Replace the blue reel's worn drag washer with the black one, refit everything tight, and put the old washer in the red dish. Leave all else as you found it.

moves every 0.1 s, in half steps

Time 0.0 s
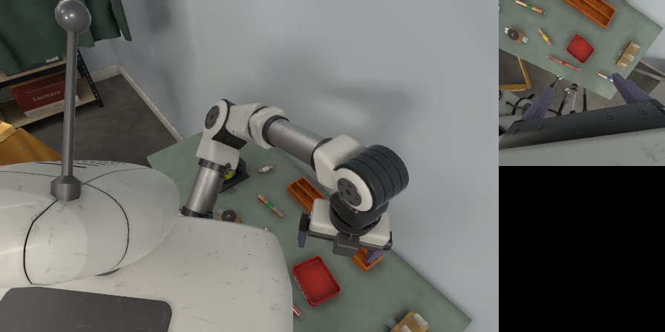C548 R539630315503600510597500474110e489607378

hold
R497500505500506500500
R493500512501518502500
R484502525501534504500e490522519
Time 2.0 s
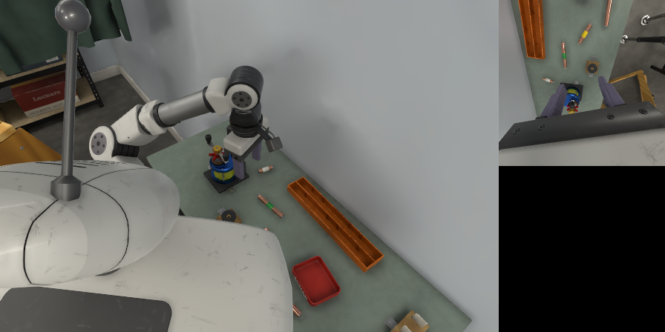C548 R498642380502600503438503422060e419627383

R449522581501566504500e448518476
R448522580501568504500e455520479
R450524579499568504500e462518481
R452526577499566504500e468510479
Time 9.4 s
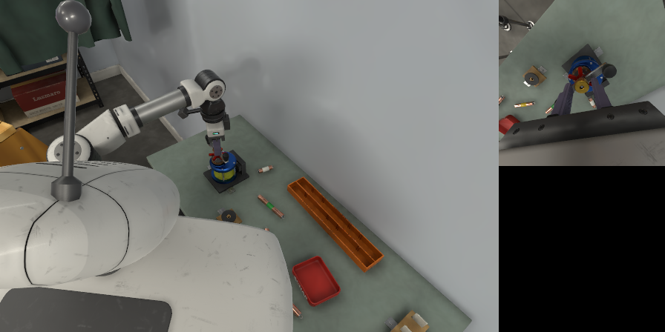C548 R474671423499600500482500598035e403622368

hold
R500500500500504500500
R500500500500538500500
R502500499500582500500
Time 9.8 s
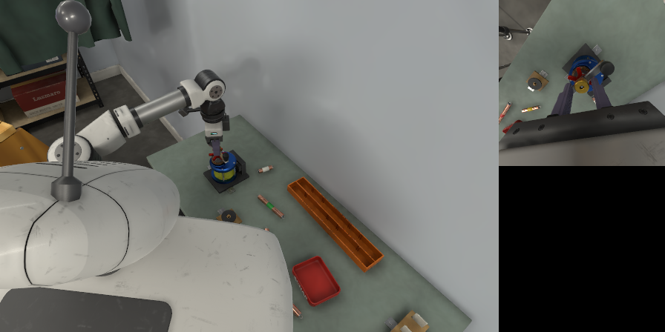C548 R474671423500600500501500600035e403623368

R501500498500606500500
R500500500500612500500
R498500501500612500500e496540516
R498500501500612500500
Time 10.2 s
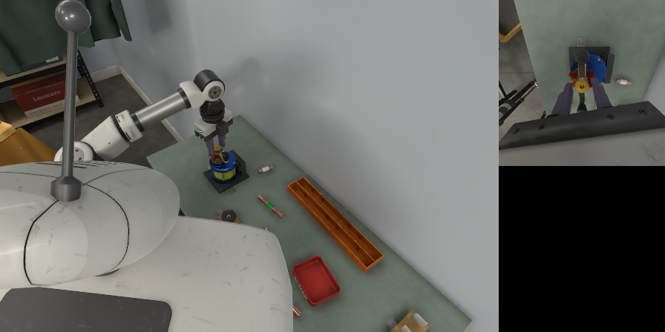C548 R474671423500600500574500567035e402631371

R500502500500612500500e501508504
R500500500501610502500
R500498500501610502500e501492498
R500500500498612501500e499496498
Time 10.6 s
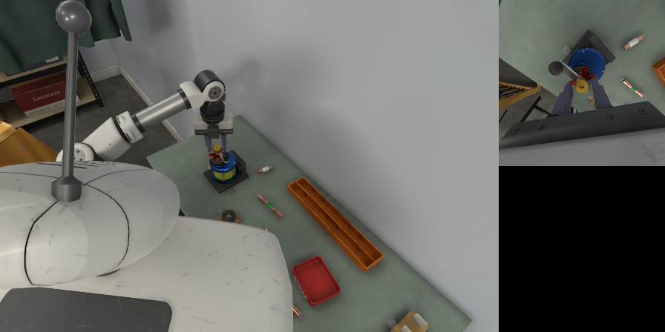C548 R474671423500600500600500492035e402632372

R500500500498612501500
R500502500500612500500e500500500
R501502502500612500500
R500500500500612500500e501492498
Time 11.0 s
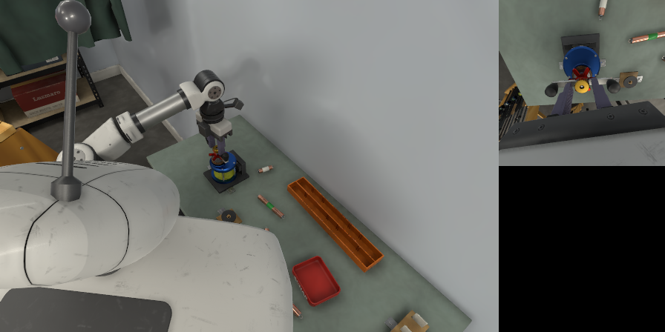C548 R474671423500600500562500421035e402633372

R500500500500612500500e501492498
R500498500501610502500e499496498
R500500500501610502500e500498500
R500502500498612501500
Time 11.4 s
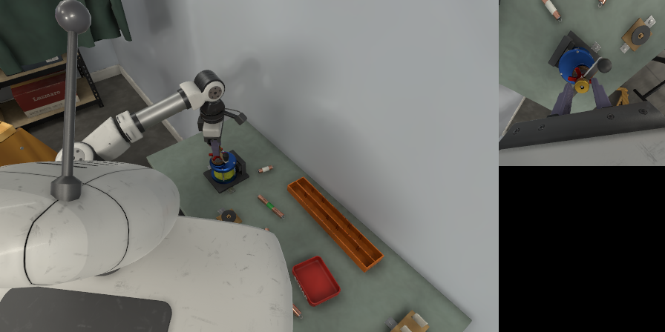C548 R474671423500600500485500401035e402632372

R499500498498612501500e500502500
R500500500500612500500e499498498
R500500500500612500500e499496498
R500500500500612500500e502496499
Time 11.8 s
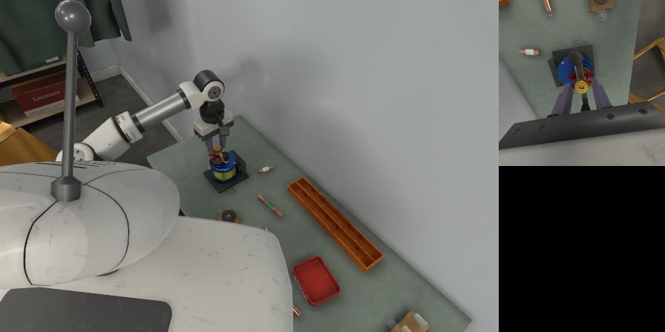C548 R474671423501600500417500444035e402632372

R500500500501612502500
R500500500501612502500e502500501
R500500500498612501500e500498500
R498500501498608501465
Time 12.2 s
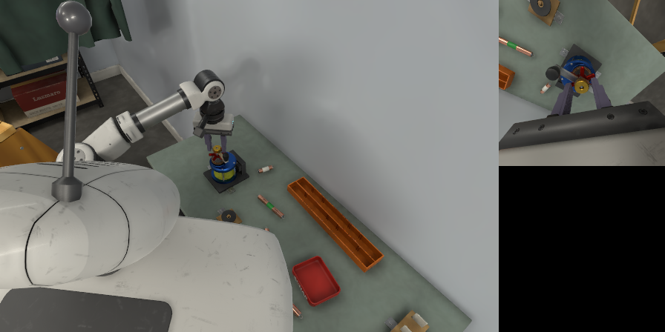C548 R474671423500600500403500523035e402632372

R500500500500580500500
R500502500500544500500
R500500500501518502500
hold
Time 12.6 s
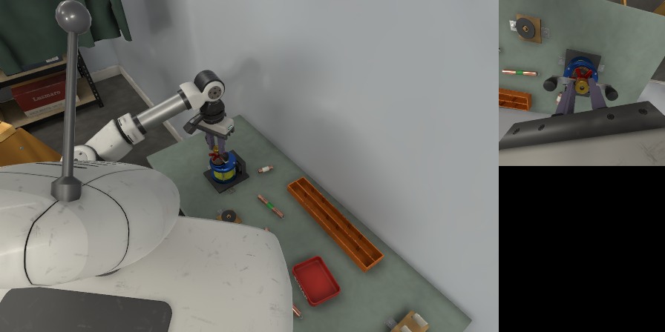C548 R474671423500600500414500551025e402635373

hold
hold
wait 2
R500500500502454499500
R500500500502408499500
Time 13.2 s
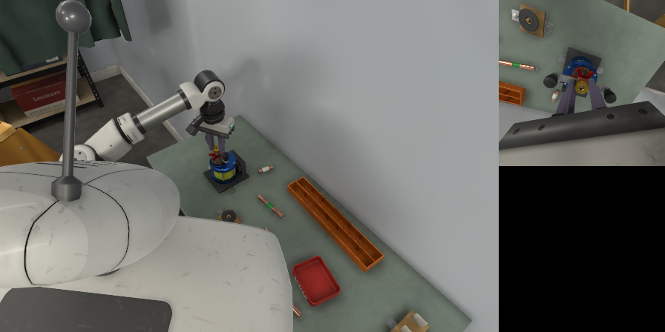C548 R474671423500600500405500531025e402635373

R500500500500388500500e500464485
R500500500500388500500
R500500500500388500500
R500500500500388500500
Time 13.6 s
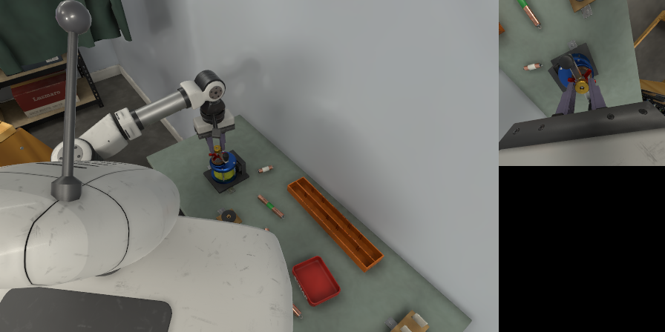C548 R475671423500600500413500451025e402627370

R500500500502386499500e501476487
R498500501502386499500e500486492
R498500501501388498500e498500499
R498500501501388498500e498502499
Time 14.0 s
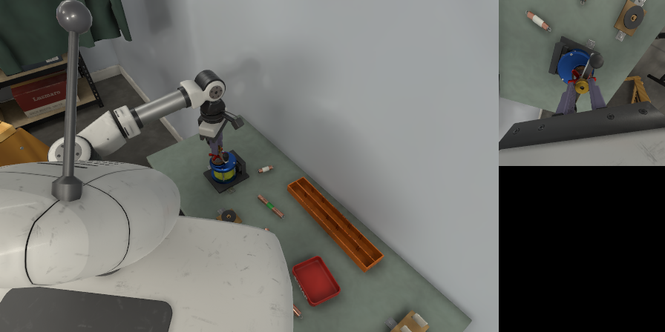C548 R475671423500600500478500403025e403624369

R498500501502386499500e498506501
R498500499502386499500e498502499
R498500499502388499500e499494496
R498500499502388499500e499498498
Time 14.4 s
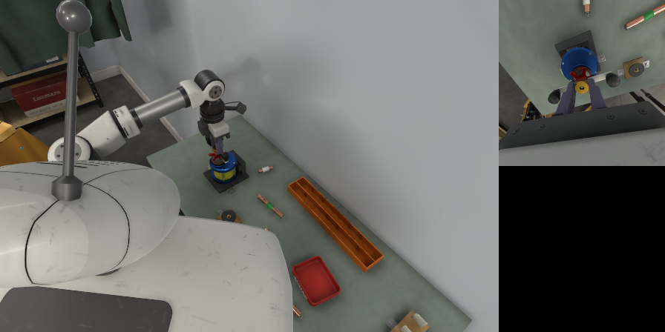C548 R475671423501600500557500418025e402623368

R498500499500386500500e499498498
R499500498500386500500e499506502
R499500498500388500500e500500500
R499500498500388500500e498504501
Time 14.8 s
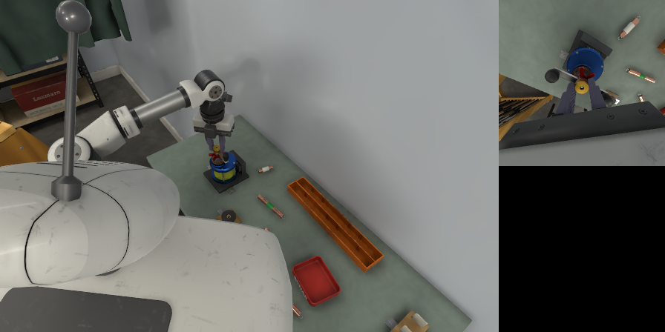C548 R475671423500600500599500487025e402624368

R499500498500388500500
R499500498500388500500e501502502
R499500498500386500500e500500500
R499500498500386500500e499508502
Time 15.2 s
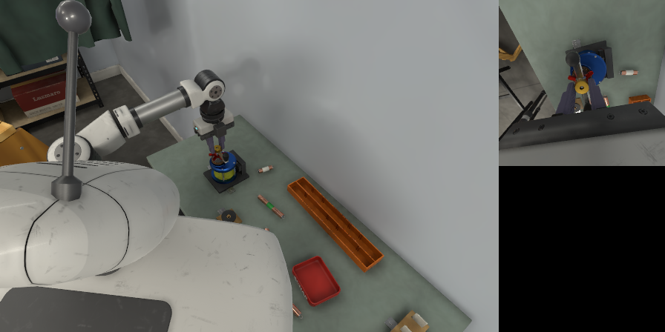C548 R474671423500600500576500565025e403623368

R501500498502388499500e500500500
R501500498502388499500e499506502
R501500498501388498500e499498498
R501500498501394498500
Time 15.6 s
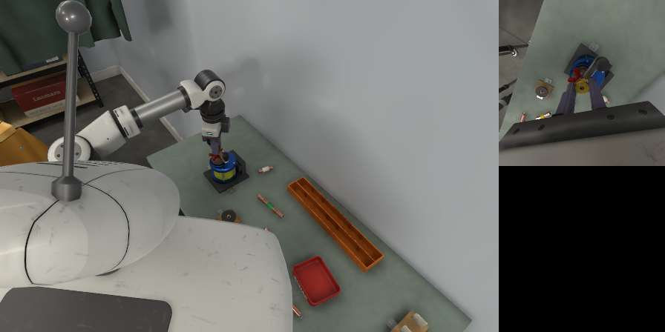C548 R474671423500600500504500600025e403623368

R501500498502434499500
R502500499500476500500
hold
hold
R502500499500500500510
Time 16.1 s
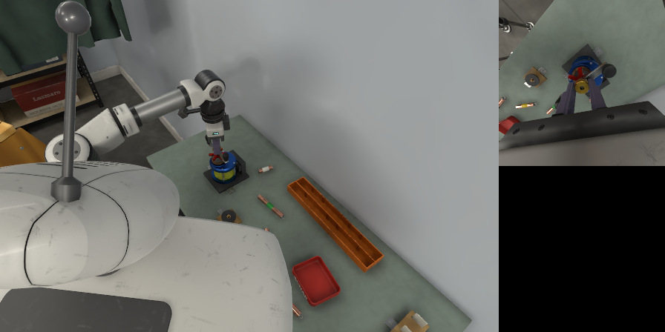C548 R474671423500600500484500599025e403620367

hold
hold
hold
hold
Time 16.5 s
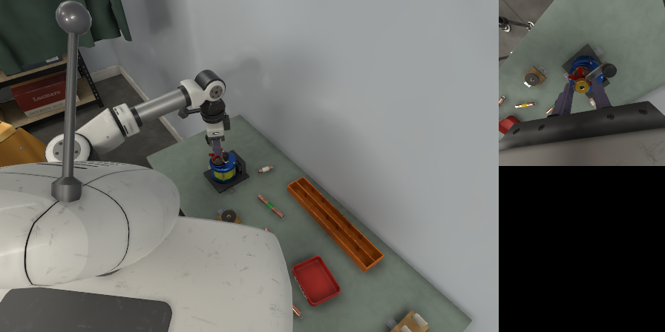C548 R475671423500600500483500599035e403620367

hold
R498500501500508500500
R498500501500546500500
R500500500500588500500e491536515
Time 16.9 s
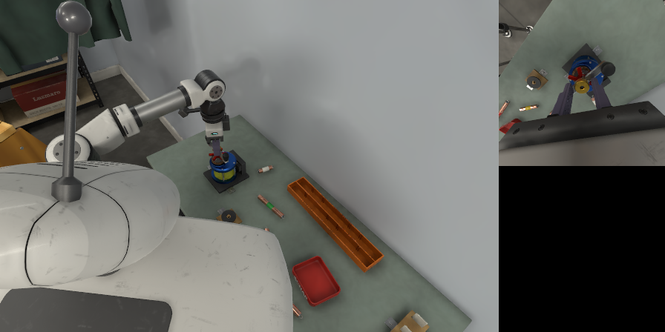C548 R474671423500600500497500600035e403622368

R500500500500608500500
R500500500500612500500
R500500500500612500500
R500500500500612500500
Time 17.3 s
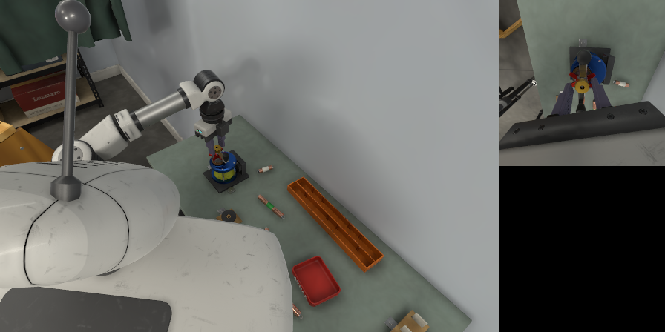C548 R474671423500600500570500571035e402630371

R500500500501612502500e501508504
R500500500501610502500
R500500500499610502500e499512504
R500502500498612501500e500498500
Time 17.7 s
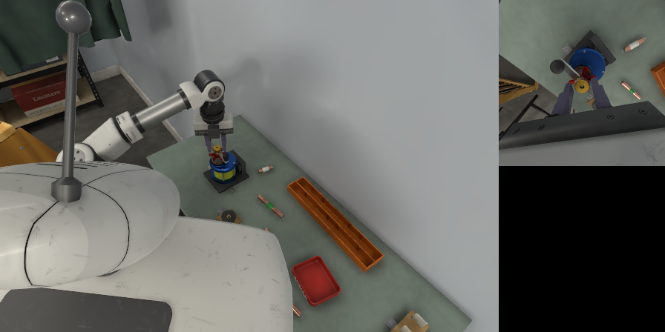C548 R474671423500600500600500497035e402633372

R500500500500612500500
R500498500500612500500e499492496
R500500500498612501500
R500500500500612500500e501506502
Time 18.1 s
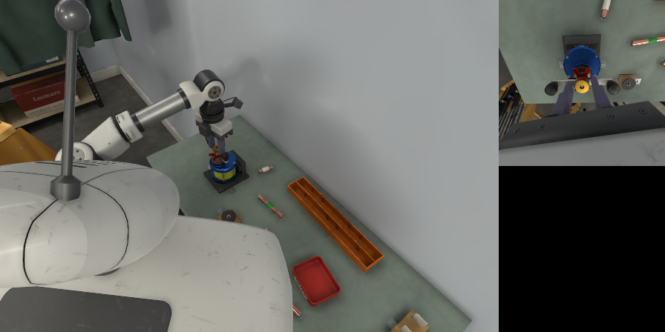C548 R474671423500600500566500424035e402632372

R500500500500612500500e499498498
R500500500501610502500
R500500500501610502500e501492498
R500502500498612501500e499496498
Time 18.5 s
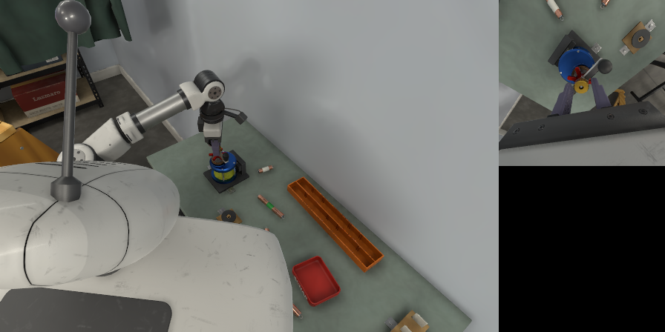C548 R474671423500600500490500401035e402632372

R500498500498612501500e499494498
R500500500498612501500e500498500
R500500500500612500500
R500500500500612500500e500502500
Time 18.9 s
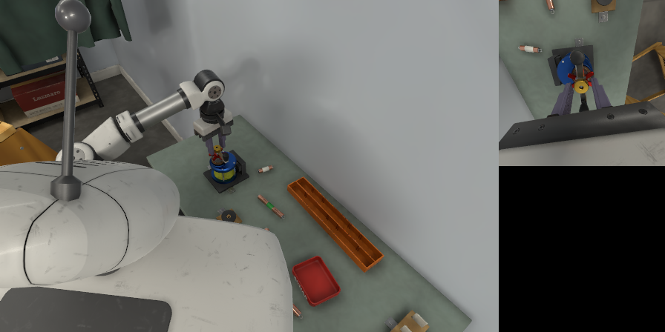C548 R474671423500600500420500440035e402633372

R500500500500612500500e502498499
R500500500501612502500e501492498
R500500500501612502500e502496499
R500500500500604500465
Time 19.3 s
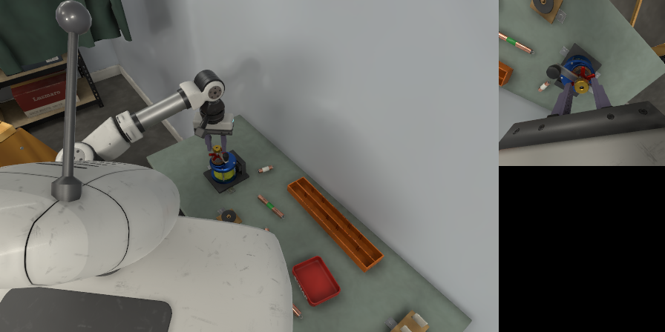C548 R474671423500600500402500518035e402632372

R500500500498574501500
R500500500500538500500
R500500500500514500500
hold
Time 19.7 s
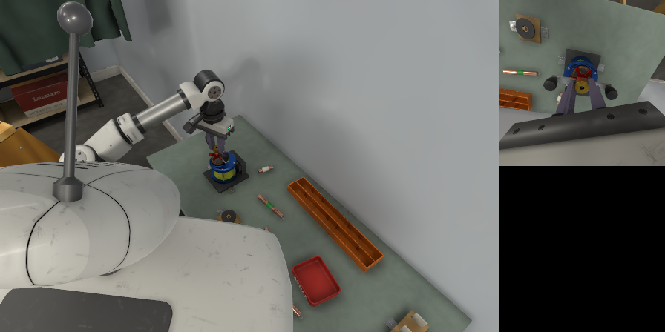C548 R474671423500600500415500552025e402635373

hold
hold
hold
R500500500500454500500
R500500500500408500500
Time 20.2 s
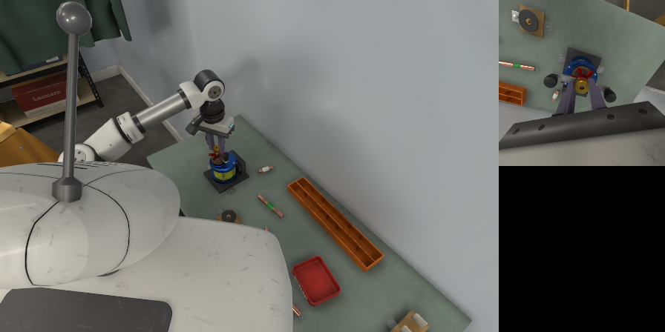C548 R474671423500600500405500532025e402634373

R500500500500388500500e500460484
R500500500500388500500
R500500500500386500500
R500500500502386499500
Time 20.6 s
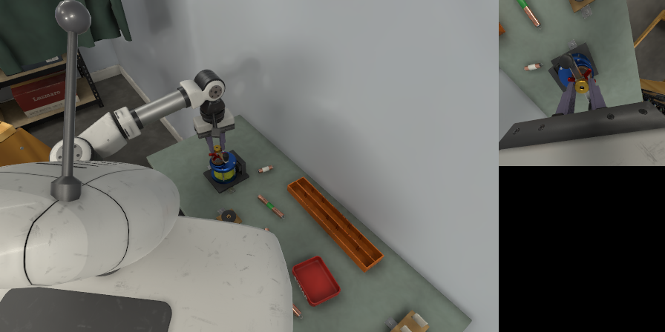C548 R475671423500600500413500451025e402626369

R500500500502386499500e500490494
R500500500502388499500
R500500500501388498500e498502499
R498500501501386498500e498500499
